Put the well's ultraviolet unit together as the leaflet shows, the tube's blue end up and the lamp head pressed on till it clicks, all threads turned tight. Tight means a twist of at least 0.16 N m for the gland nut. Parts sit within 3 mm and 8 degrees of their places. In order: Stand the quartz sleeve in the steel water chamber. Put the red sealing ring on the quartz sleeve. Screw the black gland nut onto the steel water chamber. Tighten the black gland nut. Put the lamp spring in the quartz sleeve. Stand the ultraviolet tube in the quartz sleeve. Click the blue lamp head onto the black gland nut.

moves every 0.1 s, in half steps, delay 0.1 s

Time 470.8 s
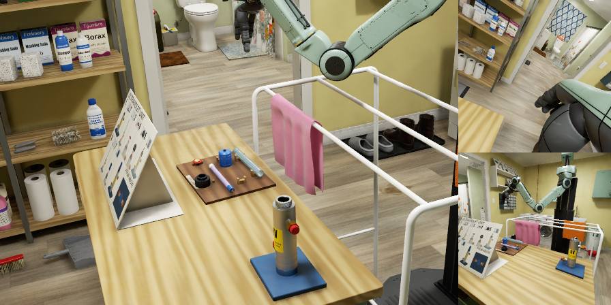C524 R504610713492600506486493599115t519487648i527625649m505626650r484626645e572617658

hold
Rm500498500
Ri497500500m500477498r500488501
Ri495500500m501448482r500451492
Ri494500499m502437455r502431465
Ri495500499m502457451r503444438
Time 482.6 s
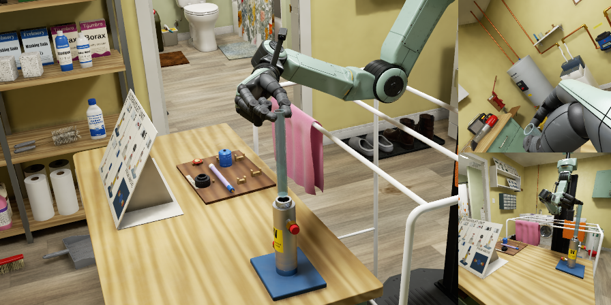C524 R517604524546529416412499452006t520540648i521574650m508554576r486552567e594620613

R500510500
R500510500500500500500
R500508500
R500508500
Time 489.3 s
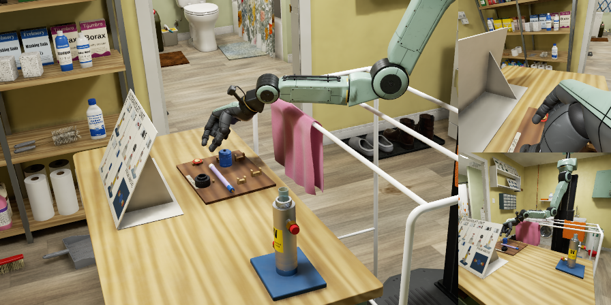C524 R470676657445578471461507592025t519525649i519586650m508553590r486549580e602625635

R482530549510522496500
R488520534508516497500
R493510517
hold
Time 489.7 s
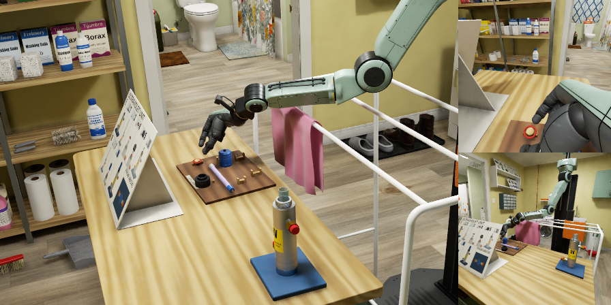C524 R465683670444582486477501597025t519525649i519586650m508553590r486549580e591620637

hold
hold
R501502498
hold
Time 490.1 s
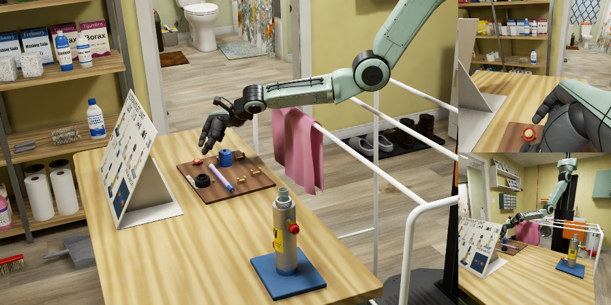C524 R465683670444582487478500597025t519525649i519586650m508553590r486549580e591620636

R500502500
R500502500
R500502500500502500500
hold
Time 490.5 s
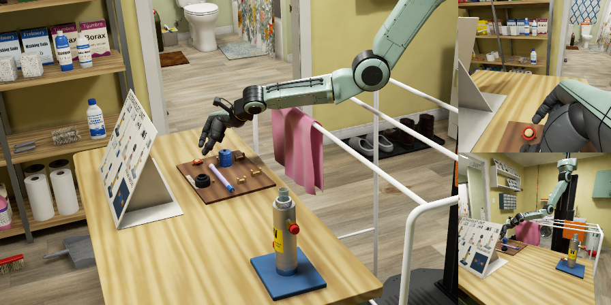C524 R465683670444582487478500598025t519525649i519586650m508553590r486549580e591619636

hold
R500498500
R498504506
R490514513
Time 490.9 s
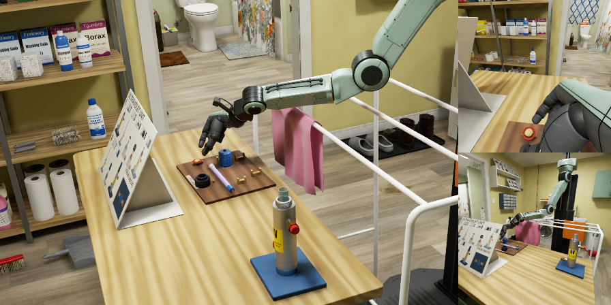C524 R465683670444582487478500598025t519525649i519586650m508553590r486549580e590619636

R483524521
R478530526500498500500
R480536526
R487538516
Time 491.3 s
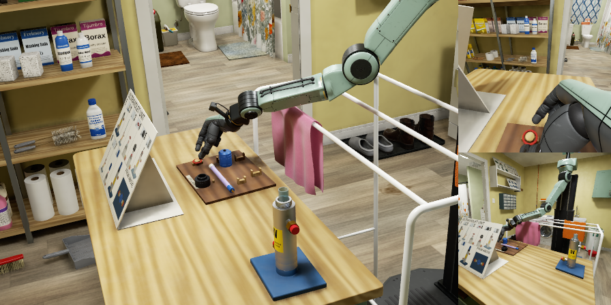C524 R461689675444582487477500597025t519525649i519586650m508553590r486549580e584615639

R491534505
R496528500
R496518498
hold
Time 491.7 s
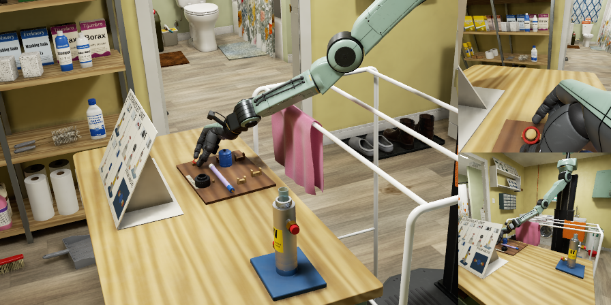C524 R460697676444582487477500597025t519525649i519586650m508553590r486549580e574606642

hold
R503500499
hold
hold
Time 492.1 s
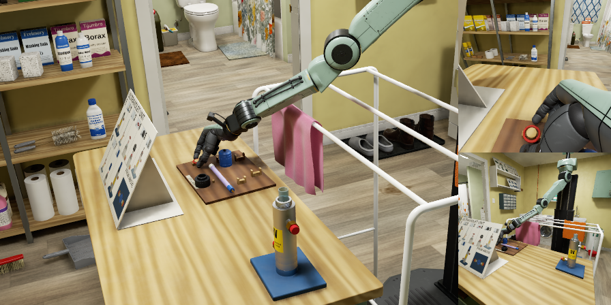C524 R460697676444582487478500597025t519525649i519586650m508553590r486549580e572604642

hold
hold
R499498502
hold
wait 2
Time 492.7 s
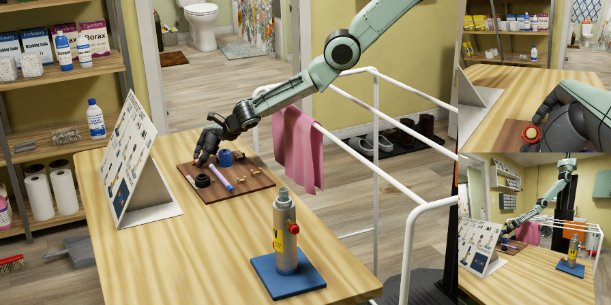C524 R459697676444582487478500597025t519525649i519586650m508553590r486549580e572604642

hold
R501502498t500502500i500497500
Rt500505500i501494500
Rt500505500i501494500
Rt500504500i501495500
Rt500501500i500499500
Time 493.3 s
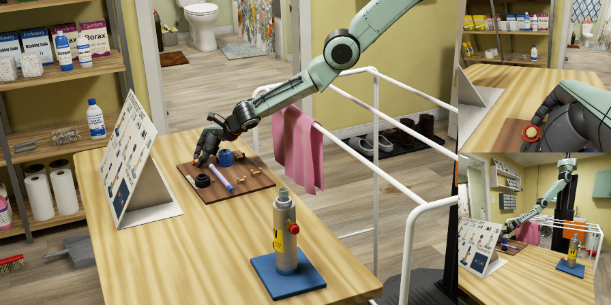C524 R459697676444582487478500597018t520530649i520581650m508553590r486549580e571604642

Ri500498500m500500499r500500499
R500498500t500501500m500500498
R500486500i500497500
R501476498t500502500r500500499
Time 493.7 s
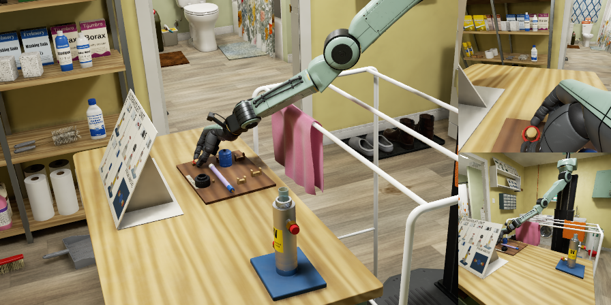C524 R459697676444582487478500597017t520530649i521580650m508553589r486549579e572604642

R502470496i500497499m500500499
R502470494
R504470486501498498500t500502500
R511466468502496496500
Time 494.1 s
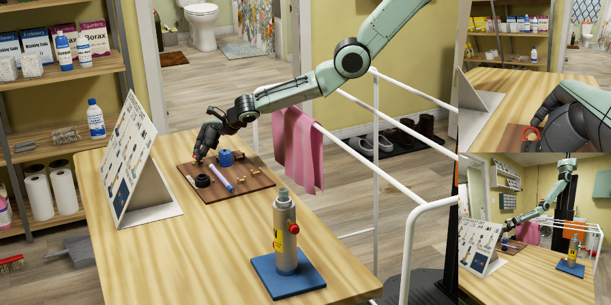C524 R460691675444582487478500597014t520531649i521577650m508553587r487549578e579611640

R516462452503494497500
R520464448503494497500
R524458432502492496500
R530452415502490494500i500502500m500500501
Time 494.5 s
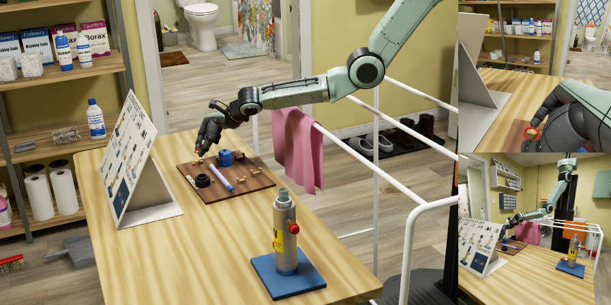C524 R464682665447584487473499596013t520533649i521577650m508553587r487549578e591620634

R532450403505488493500i500499500
R535450397503488493500i500501500
R536452394503488493500i500499500
R536454394503488493500
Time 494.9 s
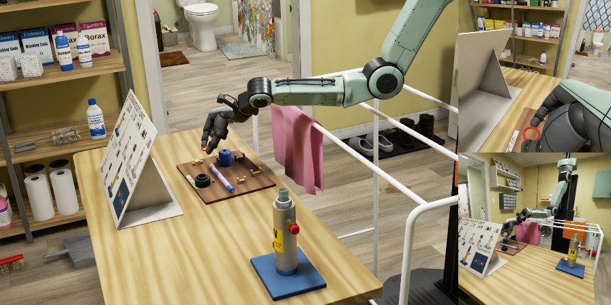C524 R471672646452586485466498594014t520532649i521578650m508553588r487549578e598624628

R536456394503486493500
R534456393504486491500
R535458391504488491500i500499500
R535458391503488493500
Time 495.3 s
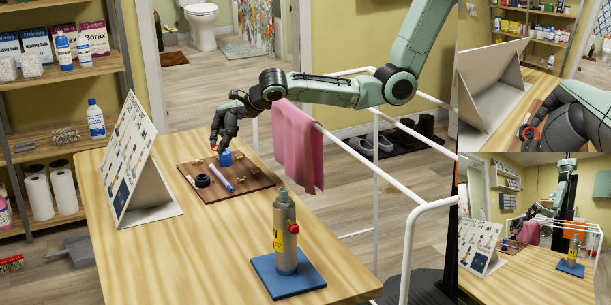C524 R480662622458589484457497590013t520533649i521577650m508553588r487549578e604626622

R537460392504486491500
R538462390504486491500
R536464389504486491500i500499500
R536466389504486491500
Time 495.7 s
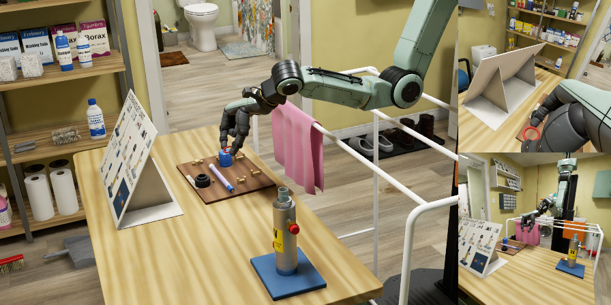C524 R489653598465592483449496586013t520533649i521577650m508553588r487549578e605626614

R537468387504488491500
R537468387503488493500i500499500
R539470388503486493500
R539472388504486491500
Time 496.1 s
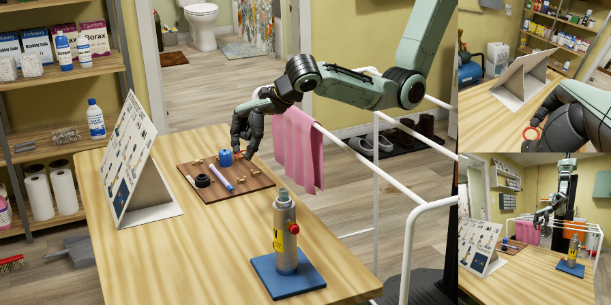C524 R500645570473595483439497579013t520533649i521577650m508553588r487549578e604622602

R538474386504488491500t500501500i500499500
R538476386504488491500
R538480386504486491500i500498500
R539484388504486491500t500502500
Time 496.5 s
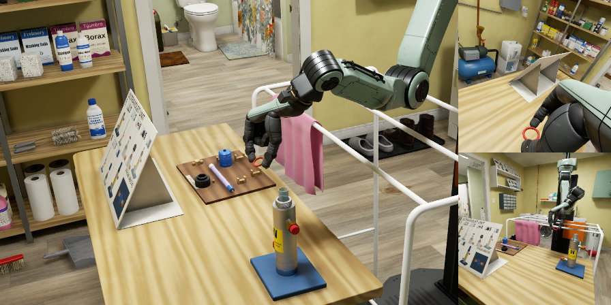C524 R509639545481597485432498573013t520533649i521576650m508553588r487549578e602616588

R534488399503488493500
R530494415502490494500
R520508441500492496500
R509526473499496497500
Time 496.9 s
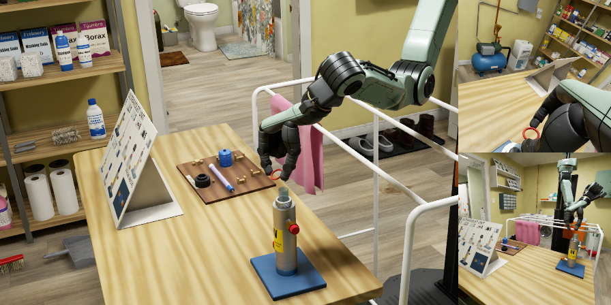C524 R516638526486598486426499567011t520534649i521575650m508553588r487549578e601611579

R502526494
hold
hold
hold
